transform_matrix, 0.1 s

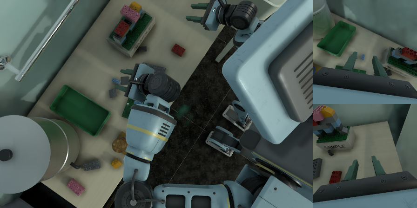R 549 -186 82, 80 15 -58, 18 -98 0, 41. L 605 185 165, 70 18 -69, 26 -97 0, 46. Base. Camera 409 249 1014, 6 -7 -100, -83 -56 -1
right matrix: 0.573 0.182 0.799 0.549 0.110 -0.983 0.145 -0.186 0.812 0.004 -0.584 0.082; gripper: 0.041
left matrix: 0.662 0.256 0.704 0.605 0.179 -0.967 0.184 0.185 0.728 0.004 -0.686 0.165; gripper: 0.046
base: 0.000 0.000 0.000

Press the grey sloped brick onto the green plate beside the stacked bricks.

right matrix: 0.574 0.182 0.798 0.549 0.110 -0.983 0.145 -0.187 0.811 0.004 -0.585 0.081
left matrix: 0.664 0.393 0.637 0.614 0.288 -0.920 0.267 0.200 0.690 0.006 -0.723 0.138
